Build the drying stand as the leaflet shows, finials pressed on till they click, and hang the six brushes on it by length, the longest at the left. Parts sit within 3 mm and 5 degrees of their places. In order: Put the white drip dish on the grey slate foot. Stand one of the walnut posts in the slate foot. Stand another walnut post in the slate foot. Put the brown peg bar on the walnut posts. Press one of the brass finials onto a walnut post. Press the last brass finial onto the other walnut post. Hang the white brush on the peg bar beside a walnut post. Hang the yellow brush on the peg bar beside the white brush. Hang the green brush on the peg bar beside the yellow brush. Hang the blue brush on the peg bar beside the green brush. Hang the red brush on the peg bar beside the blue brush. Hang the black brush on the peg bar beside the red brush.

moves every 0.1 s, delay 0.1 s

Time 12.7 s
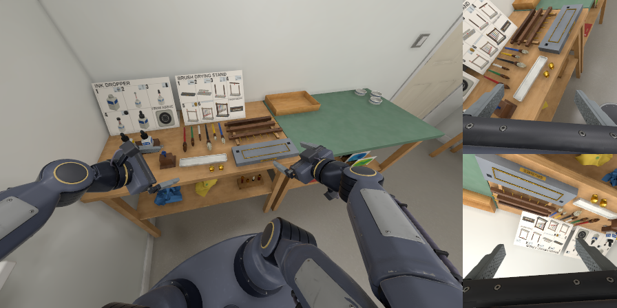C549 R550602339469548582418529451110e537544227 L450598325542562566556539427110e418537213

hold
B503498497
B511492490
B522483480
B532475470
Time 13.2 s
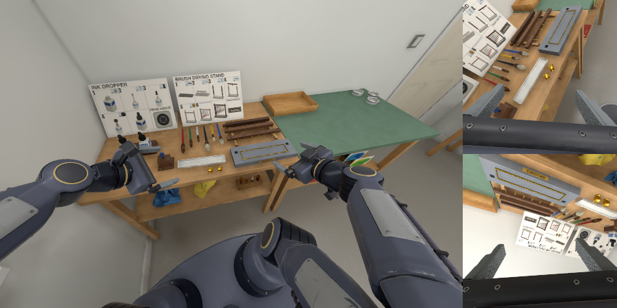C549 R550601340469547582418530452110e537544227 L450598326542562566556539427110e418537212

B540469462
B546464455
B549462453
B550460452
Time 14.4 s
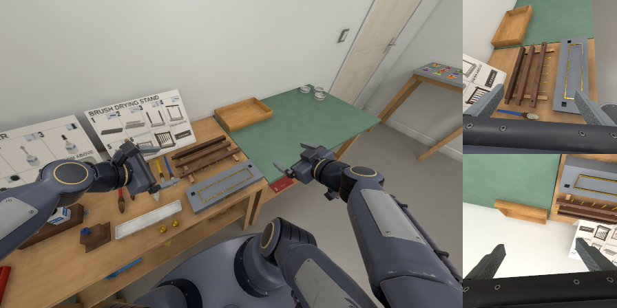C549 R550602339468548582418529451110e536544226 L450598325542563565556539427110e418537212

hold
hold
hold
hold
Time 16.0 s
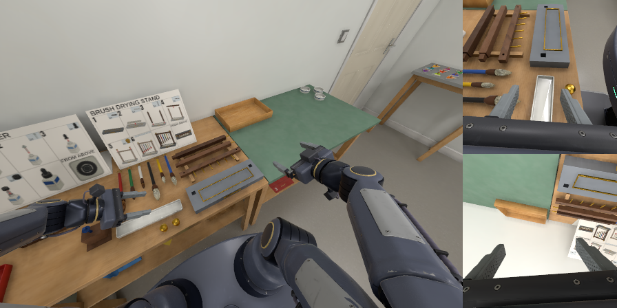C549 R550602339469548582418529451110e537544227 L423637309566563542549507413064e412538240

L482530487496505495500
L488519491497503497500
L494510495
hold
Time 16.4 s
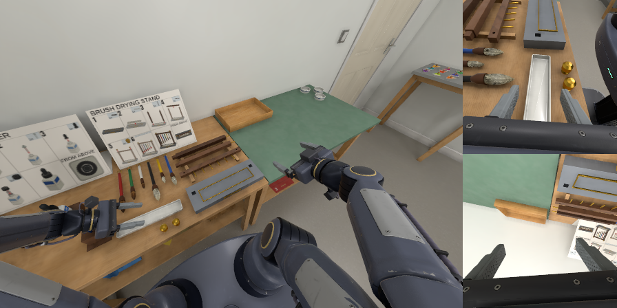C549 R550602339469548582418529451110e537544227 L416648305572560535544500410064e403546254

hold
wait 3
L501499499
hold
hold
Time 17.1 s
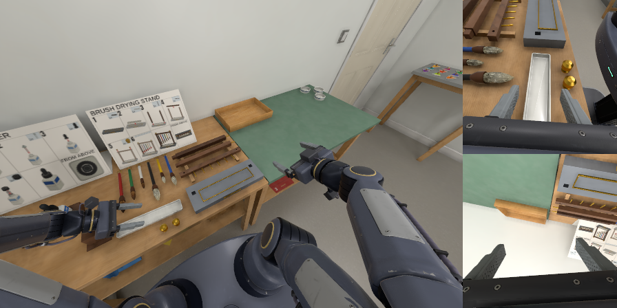C549 R550602339469548582418529451110e537544227 L416648304572560535544500410064e403546255

L501499500
hold
L501500500
L504508502
L508516504
L510520504
L509519504
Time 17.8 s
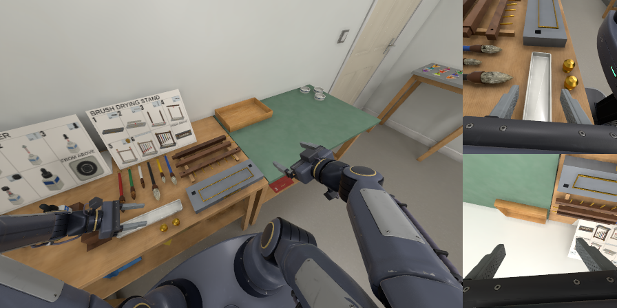C549 R550602339469548582418529451110e537544227 L418651305572560535544500410064e402548257

L508517503
L507514503
L504508501
L502502500
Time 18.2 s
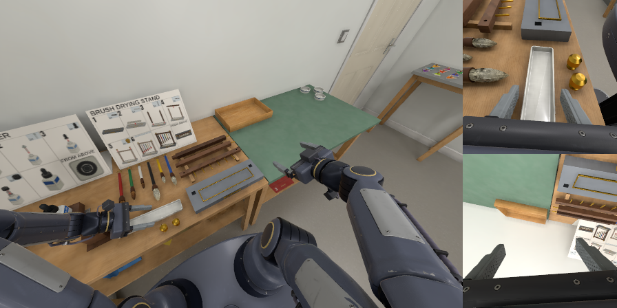C549 R550602339469548582418529451110e537544227 L421659307572560535544500410064e399552262

hold
L501499500500500500460
L501500500500500500460
L501500500500500500460
hold
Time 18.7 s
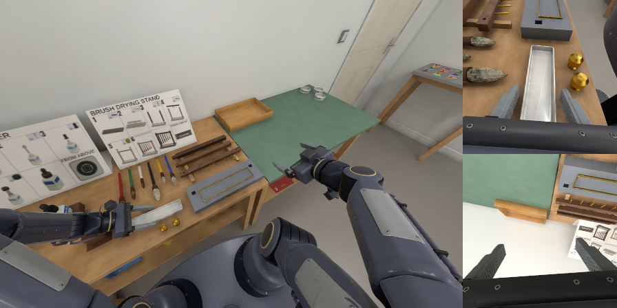C549 R550602339469548582418529451110e537544227 L422660307572560535544500410064e399552263

L500500499500500500460
L500500499500500500490
L500500499500500500490
L500500499500500500490
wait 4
L500489499
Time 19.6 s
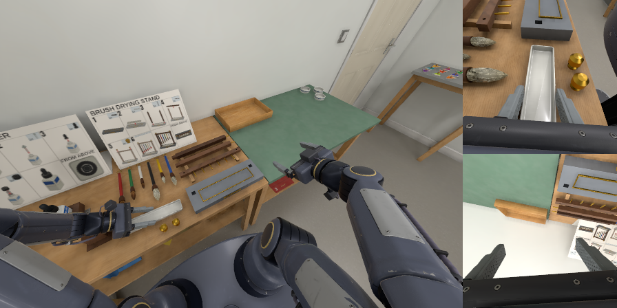C549 R550602339469548582418529451110e537544227 L421660307572560535544500410050e399552263

L502477501501500500500
L508466509503498499500
L514462518505495497500
L525465525506495496500
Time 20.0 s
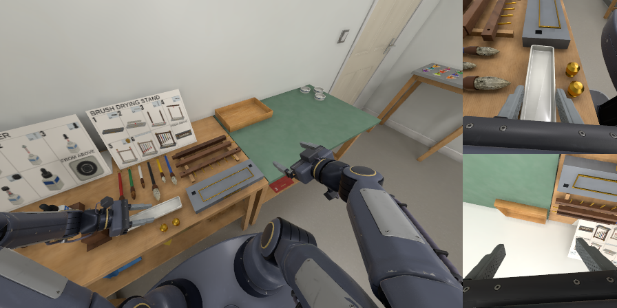C549 R550602339469548582418529451110e537544227 L422654308571560536545501411050e402548258

L535471528506495497500
L541480527504497498500
L545486525502498498500
L548492523501499499500e515496510
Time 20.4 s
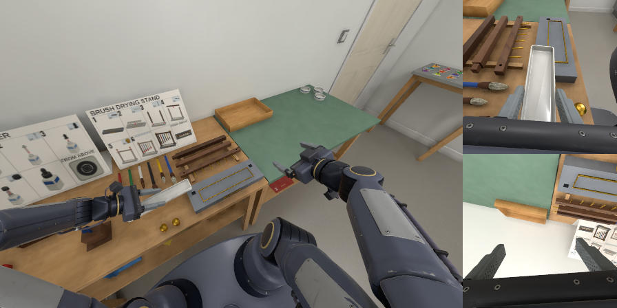C549 R550602339469548582418529451110e537544227 L436640320571553546551505414050e408543253

L550495521500499500500
L551499519499500501500
L550502517498501501500
L550505516497501502500
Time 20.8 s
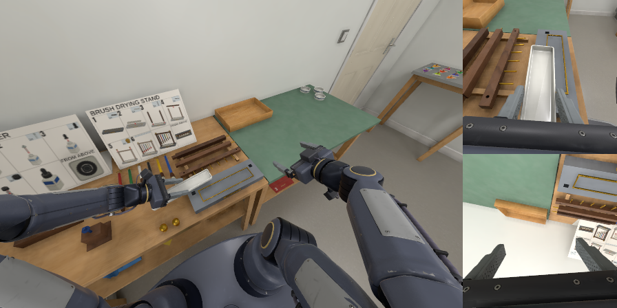C549 R550602339469548582418529452110e536544227 L456638329571553547552505415050e414542258

L551507516497501502500
L550509515497501502500
L549512515497502501500
L548515515497502501500
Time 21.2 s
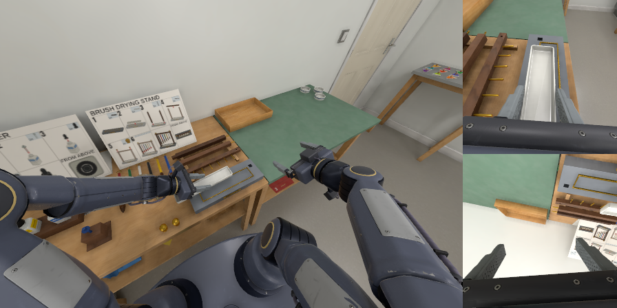C549 R550602339469548582418529452110e536544226 L475640335570557543551503414050e421543268

L544516515498501502500
L534514512499500501500e521511524
L523511508
L510506504500500500500
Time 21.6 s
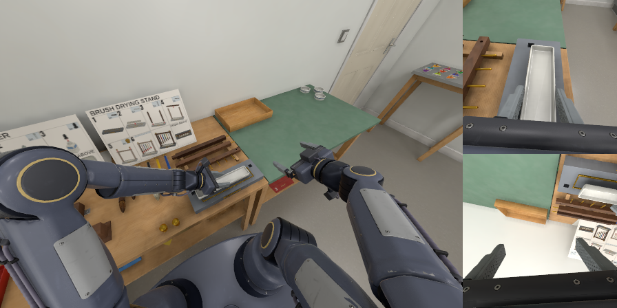C549 R550602339469548582418529452110e536544226 L496647342570560539549500413050e431548280

hold
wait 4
L499499499
hold
hold
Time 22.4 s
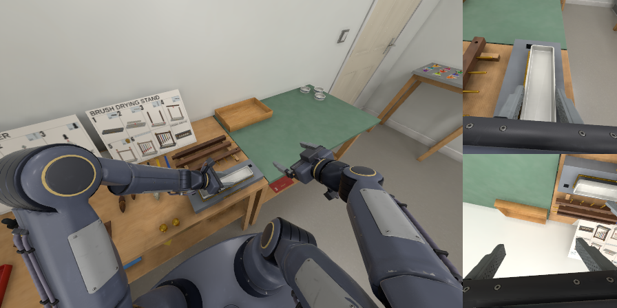C549 R550602339469548582418529451110e536544226 L498649343570560539549500413050e432550282

hold
L499502499
L499505499500499500500
L499507500
L500505499
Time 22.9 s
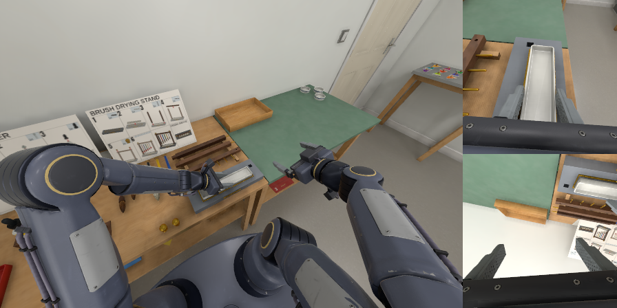C549 R550602339469548582418529451110e537544226 L498651343569560540550500413050e432550283

L500503499
hold
hold
L500501499500500500515
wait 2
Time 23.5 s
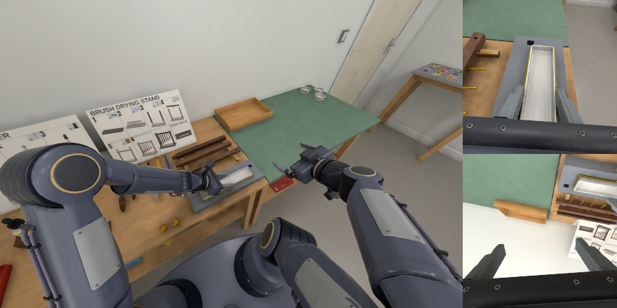C549 R550602339469548582418529451110e537544227 L498652343569560540550500413050e432551284

L500500499
hold
hold
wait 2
L494492496
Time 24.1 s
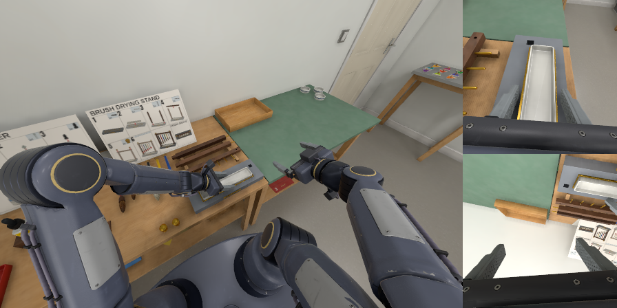C549 R550602339469548582418529451110e536544226 L498652343569560540550500413065e432551284

L488484493
L481478490501500500500
L476477487501499500500
L466479485502499499500
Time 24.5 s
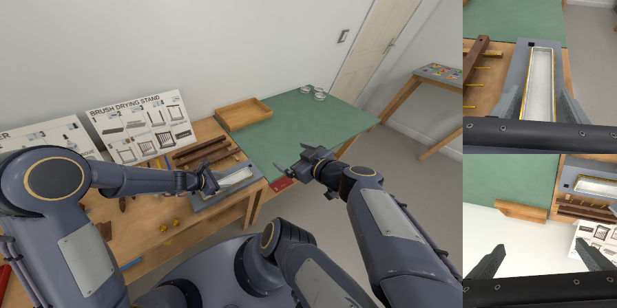C549 R550602339469548582418529451110e537544226 L494647341569560540550500413065e429548279

L458485483
L452490482502499499500
L451493482502499500500
L451494481502498500500
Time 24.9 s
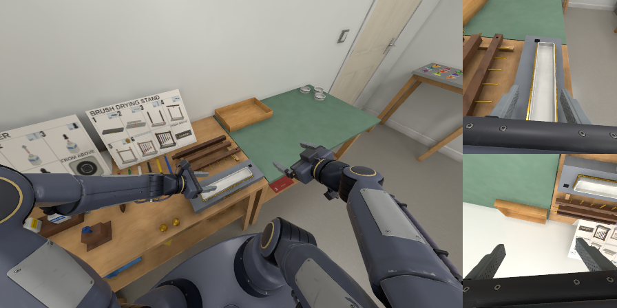C549 R550602339469548582418529451110e537544227 L477640335569558543552502414065e421542266

L451493481502497501500
L451492481502497501500
L451492481502496502500
L453492482502496502500
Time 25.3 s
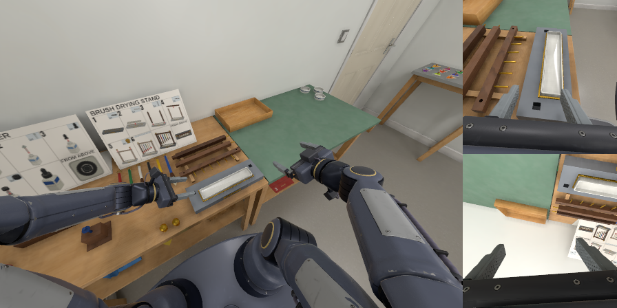C549 R550602339469548582418529451110e537544227 L459637328567557547554505416065e415540253

L456492483502496502500
L466494486502497502500
L476496490
L489498495
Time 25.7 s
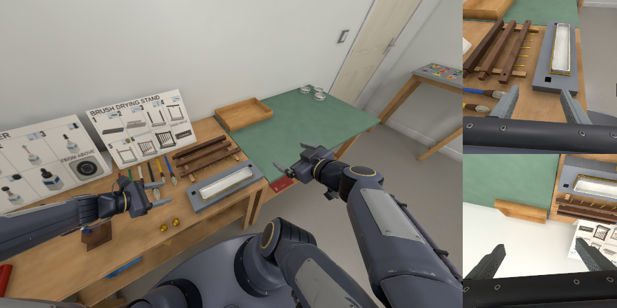C549 R550602340469548582418529451110e537544227 L438634320562557553559509420065e413538243

L496499499500499500500
hold
hold
hold
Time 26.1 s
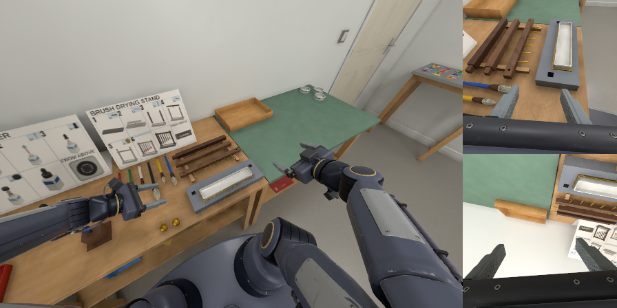C549 R550602339469548582418529451110e537544227 L435633319562557554560510421065e412538241

hold
hold
L502500500
hold
L501499500
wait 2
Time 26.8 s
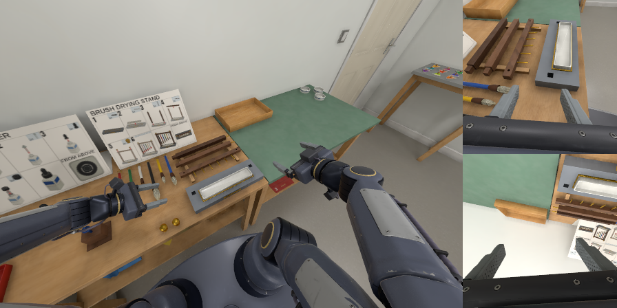C549 R550602339469548582418529451110e537544227 L435633319562557554560510421065e412538241

R496497505499496500460
R490494512498492499460
R484491520497488499460
R478490525496484499460
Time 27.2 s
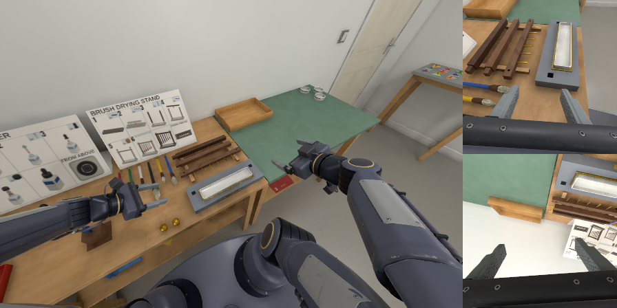C549 R547600343463550579422529445100e539542229 L435633319562557554560510421065e412538241

R473490528495482499460
R470491529495481499466
R465493529495481498500
R461497529494482498500
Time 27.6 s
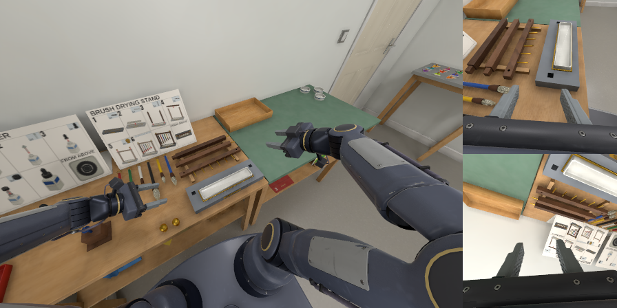C549 R536597355445556562440525424045e550536245 L435633319562557554560510421065e412538241

R458502527494483499500
R453507526494483499500
R452512523495484499500
R451517520495484499500
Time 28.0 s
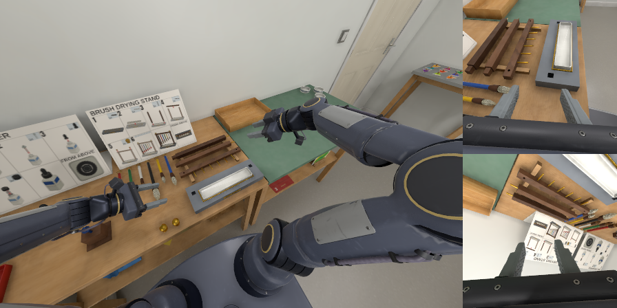C549 R517598367433562541462519409045e559534266 L435633319562557554560510421065e412538241

R452521516496485499500
R453524513496485499500
R453528510496484499500
R454530508497484499500
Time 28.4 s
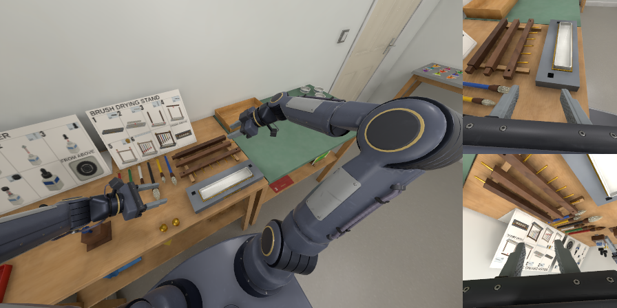C549 R496608374427566520484512402045e564538291 L435633319562557554560510421065e412538241

R456531507497484500500
R458532506497482500500
R459534505497481500500
R460534504497481500500
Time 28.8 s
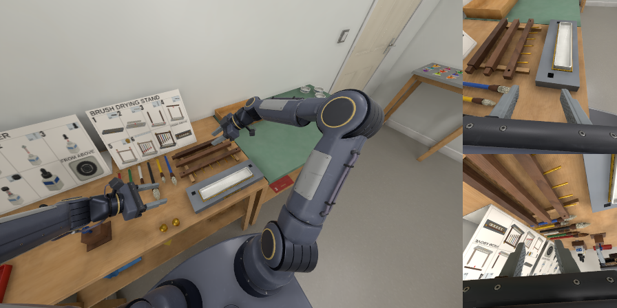C549 R480620377425567501506508401045e560548316 L435633319562557554560510421065e413538241

R461533503497481500500
R464532503497482500500
R465532503497483500500
R468530502498484500500
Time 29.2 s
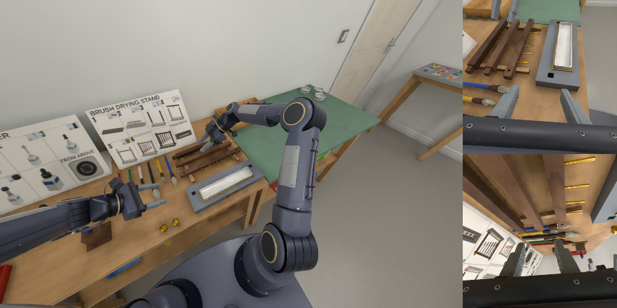C549 R462636379430566474537502407045e549563336 L435633319562557554560510421065e413538240

R475524501498488500500
R484515501499493500500
R493506500500497500500
R498501499
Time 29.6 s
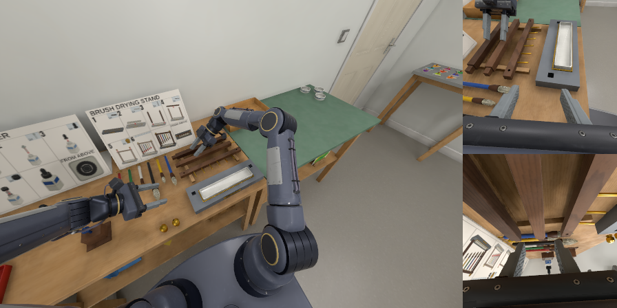C549 R452645380435565461551500414045e537576346 L436633318562557554560510421065e413538240

R501499499500500500500
hold
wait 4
R501498499
hold
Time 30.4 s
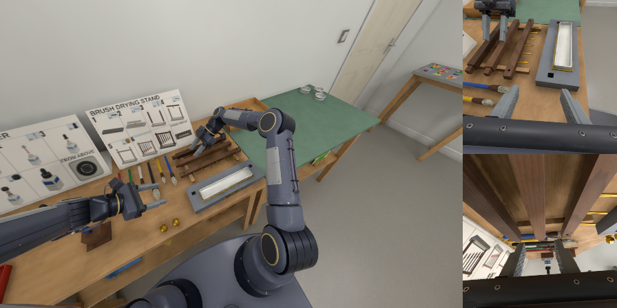C549 R452645380435565461551500414045e536577346 L436633319562557554560510421065e413538240

hold
hold
R497508497e500508504
R494517495
R492523494
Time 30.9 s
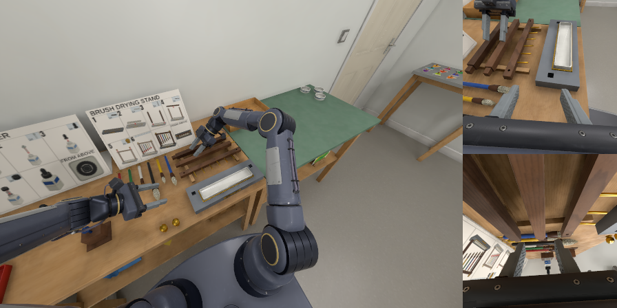C549 R452646380435565461551500414045e536578347 L436633319562557554560510421065e413538240

R492520494
R493518494
R495514496
R497508497
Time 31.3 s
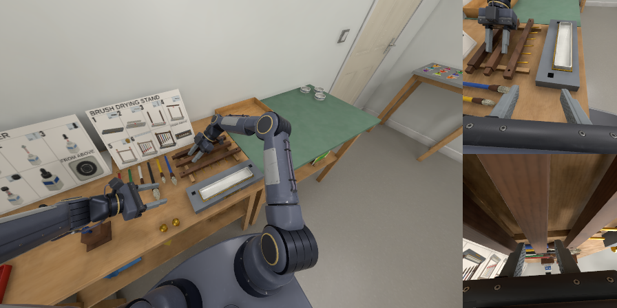C549 R449654378435565461551500414045e535582349 L436633319562557554560510421065e413538240

hold
hold
R500499499501500500460
R500500499500500500460
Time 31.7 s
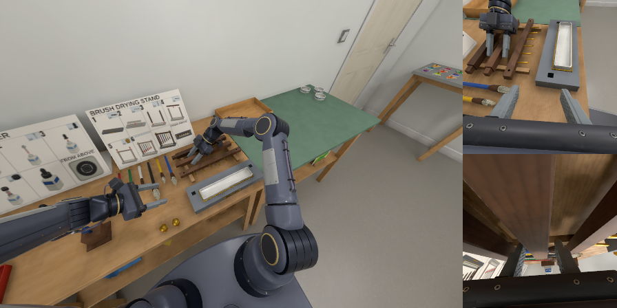C549 R448657377435565461551500414045e534583349 L436633319562557554560510421065e413538240

R500500499500500500460
hold
R501499499500500500466
hold
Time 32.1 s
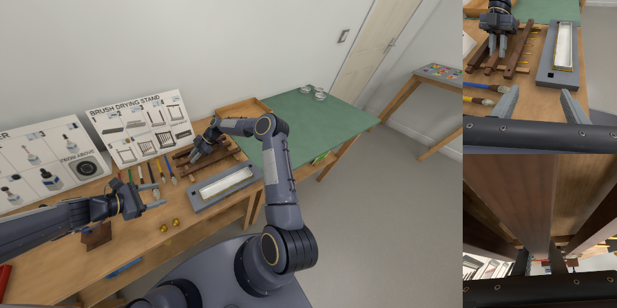C549 R447658377435566461551500414024e534583349 L436633319562557554560510421065e413538240

hold
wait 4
R500489499
R500478499501499501500
R501472497504496503500
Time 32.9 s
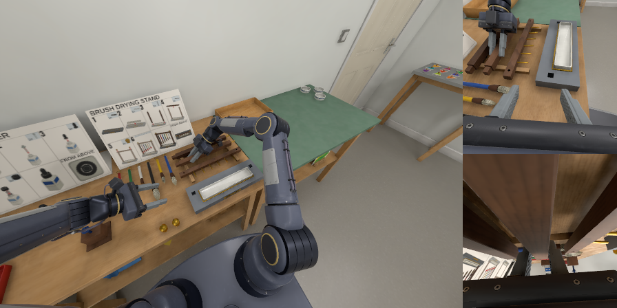C549 R447655377435565461551500414024e534583349 L436633318562557554560510421065e413538240

R501472494508491506500
R502473490513485510500
R503476485517482514500
R503479481518480515500
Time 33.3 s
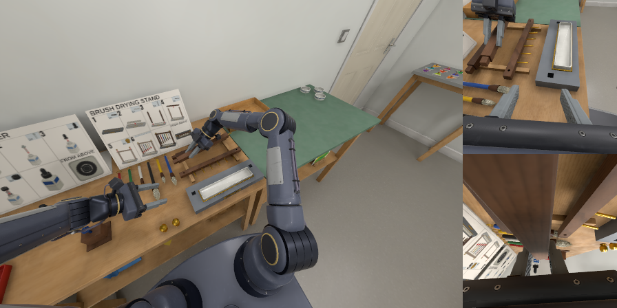C549 R448644374434564460563518424024e537577346 L436633318562557554560510421065e413538240

R503482478519478516500
R503485475519477515500
R504487475519478515500
R504489474520477514500
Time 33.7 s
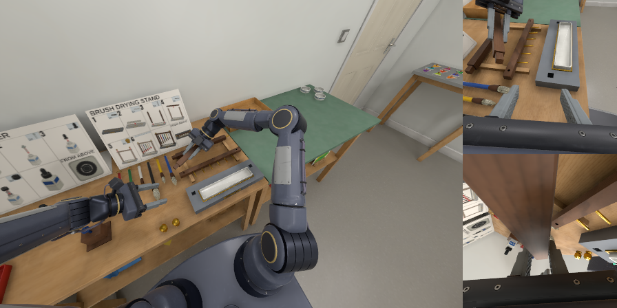C549 R449637365433560456574551457024e544574344 L436633319562557554560510421065e413538240

R504491474520476513500
R503493474519476512500e509501499
R504494474519476512500
R505495475519476511500
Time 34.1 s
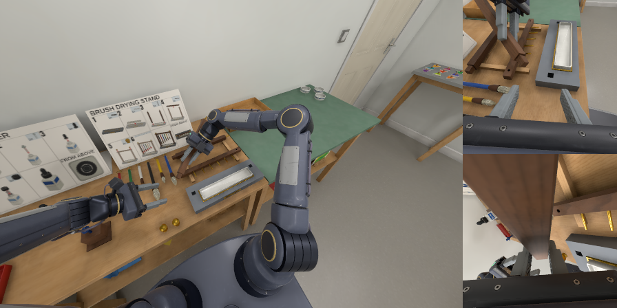C549 R450634354438561451570571500024e549573343 L436633319562557554560510421065e413538240

R505496475520475510500
R504497476520475510500
R504498477520475510500
R505499480519476510500
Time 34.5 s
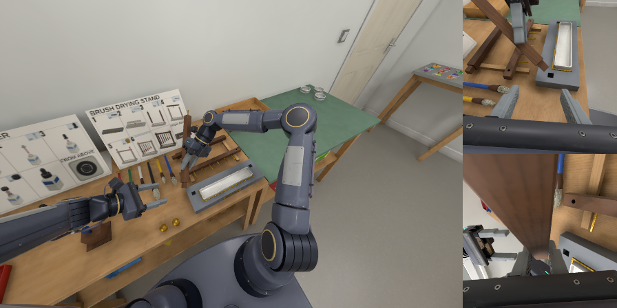C549 R452633344447567448550574545024e551571342 L436633319562557554560510421065e413538240

R505500481519475509500
R504500483520475510500
R503500484520475510500
R504500486520475511500
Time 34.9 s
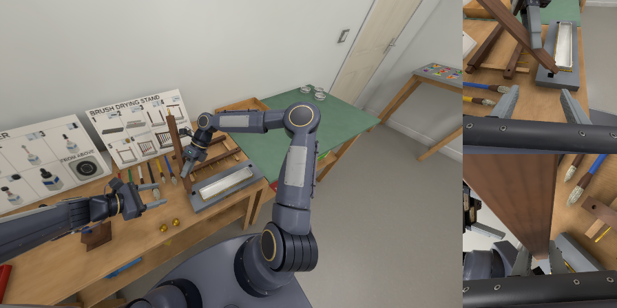C549 R453633337455575451518561577024e551569340 L436633319562557554560510421065e413538240

R504500487519475511500
R504501489518476511500e506502500
R504501490518477511500e507503501
R503501492516479511500e506503501
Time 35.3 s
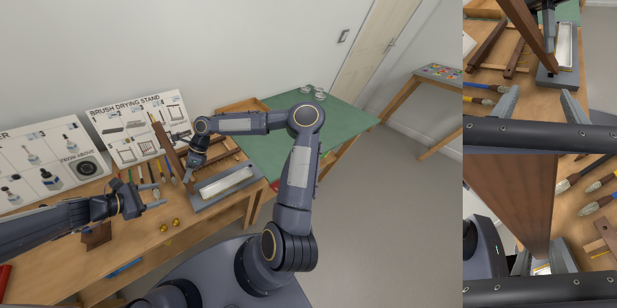C549 R455633332459580457484540590024e552568339 L436633319562557554560510421065e413538240

R503500494513482509500
R502500495509487506500
R501499497506492504500
R501499498503496502500
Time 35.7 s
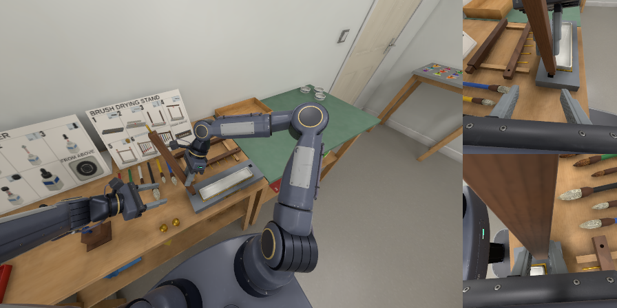C549 R456634330460583462456518588024e555569339 L435633319562557554560510421065e413538240

hold
hold
hold
R500502500
R500505500500500501500
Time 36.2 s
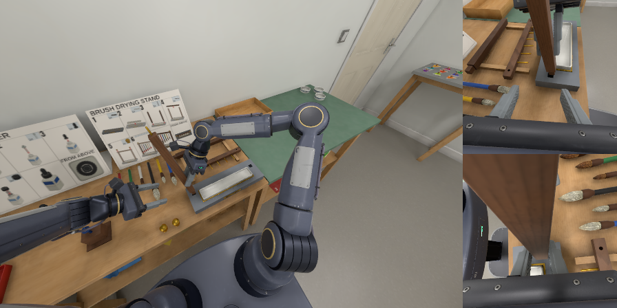C549 R456634330460584463452515586024e555569339 L435633319562557554560510421065e413538240

R500505500
R499504500
R498502500
R497500500
